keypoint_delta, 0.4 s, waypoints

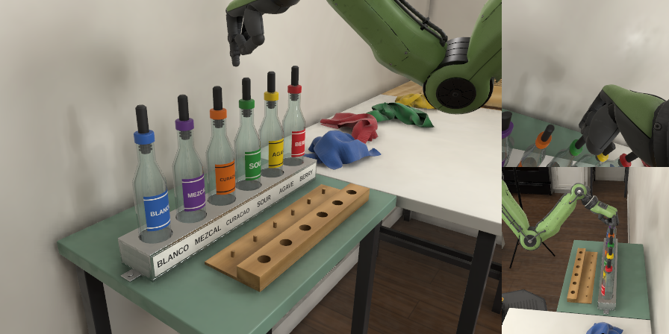R -25 114 772, -20 97 12, -60 -22 77, 0, tips 21 43 81, 18 46 124, 6 43 75, -10 41 67. Base. Camera 1237, 0 38 92, 100 1 0

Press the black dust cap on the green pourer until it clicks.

R517516519500500503503500504t500500500i499502501m500500501r500500500 B500500500
